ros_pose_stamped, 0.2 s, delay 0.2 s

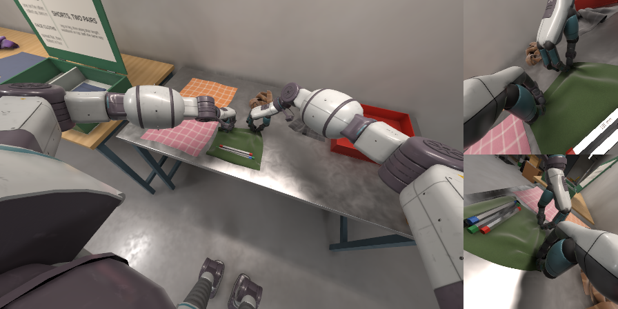R 733 144 18, -1 3 -100, -17 99 3, 0, tips 22 52 149, 29 71 153, 6 71 151. L 671 281 19, 3 0 -100, -99 14 -3, 0, tips 22 -51 150, 30 -70 153, 6 -73 153. Base. Head 24 57. Camera 155 28 671, 49 22 -84, 41 -91 0
right_pose: {position: {x: 0.7327, y: 0.1441, z: 0.0185}, orientation: {x: 0.084, y: -0.996, z: -0.017, w: 0.005}}
right_gripper: {position: 0.0000}
right_thumb: {thumb_x: 0.0224, thumb_y: 0.0517, thumb_z: 0.1492}
right_index: {index_x: 0.0290, index_y: 0.0710, index_z: 0.1525}
right_middle: {middle_x: 0.0059, middle_y: 0.0707, middle_z: 0.1509}
left_pose: {position: {x: 0.6710, y: 0.2806, z: 0.0194}, orientation: {x: -0.655, y: 0.755, z: -0.012, w: 0.012}}
left_gripper: {position: 0.0002}
left_thumb: {thumb_x: 0.0222, thumb_y: -0.0509, thumb_z: 0.1504}
left_index: {index_x: 0.0300, index_y: -0.0699, index_z: 0.1527}
left_middle: {middle_x: 0.0059, middle_y: -0.0730, middle_z: 0.1526}
base: {forward: 0.0000, left: 0.0000, turn_left: 0.000}
head: {pan: 0.421, tilt: 1.001}

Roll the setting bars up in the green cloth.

right_pose: {position: {x: 0.7325, y: 0.1479, z: 0.0180}, orientation: {x: 0.084, y: -0.996, z: -0.017, w: 0.006}}
right_thumb: {thumb_x: 0.0246, thumb_y: 0.0716, thumb_z: 0.1414}
right_index: {index_x: 0.0293, index_y: 0.0527, index_z: 0.1461}
right_middle: {middle_x: 0.0058, middle_y: 0.0652, middle_z: 0.1500}
left_pose: {position: {x: 0.6666, y: 0.2818, z: 0.0173}, orientation: {x: -0.656, y: 0.755, z: -0.011, w: 0.012}}
left_gripper: {position: 0.0000}
left_thumb: {thumb_x: 0.0243, thumb_y: -0.0702, thumb_z: 0.1423}
left_index: {index_x: 0.0290, index_y: -0.0560, index_z: 0.1477}
left_middle: {middle_x: 0.0059, middle_y: -0.0658, middle_z: 0.1502}
head: {pan: 0.420, tilt: 1.001}
